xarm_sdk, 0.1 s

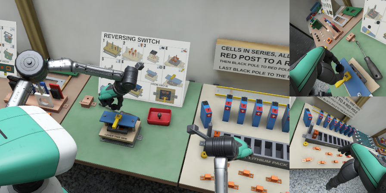R 535 -309 1069, 0 0 -100, 100 0 0, 96, tips 15 -12 123, 21 106 124, 4 106 125, -13 107 122, -28 104 102. L 502 196 1013, 0 0 -100, 27 -96 0, 13, tips 15 -27 124, 16 -65 125, 7 -45 62, -10 -43 56, -22 -41 51. Base. Camera -41 -550 1926, 50 52 -69, 68 -73 -5
right.set_servo_cartesian([534.7, -308.8, 1068.8, -180.0, 0.0, 90.0])
right.set_gripper_position(850)
right.move_thumb(14.9, -12.0, 123.1)
right.move_index(21.1, 105.6, 124.2)
right.move_middle(3.9, 106.3, 125.3)
right.move_ring(-12.5, 106.7, 121.6)
right.move_little(-28.2, 104.4, 102.2)
left.set_servo_cartesian([501.9, 196.2, 1013.4, 179.9, -0.2, 15.6])
left.set_gripper_position(118)
left.move_thumb(15.1, -26.7, 124.1)
left.move_index(15.5, -64.8, 125.1)
left.move_middle(6.6, -45.4, 62.4)
left.move_ring(-10.4, -43.4, 55.6)
left.move_little(-21.9, -41.5, 50.7)
base.move(0.0, 0.0, 0.0)

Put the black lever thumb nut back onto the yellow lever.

right.set_servo_cartesian([534.8, -308.5, 1068.7, -180.0, 0.0, 90.0])
left.set_servo_cartesian([501.6, 182.5, 1011.0, 179.9, -0.1, 27.6])
left.set_gripper_position(0)
left.move_thumb(16.2, -37.4, 121.6)
left.move_index(17.0, -53.9, 122.2)
left.move_middle(6.6, -44.6, 63.2)
left.move_ring(-10.6, -43.7, 55.3)
left.move_little(-21.2, -40.6, 51.4)
base.move(0.0, 0.1, 0.0)
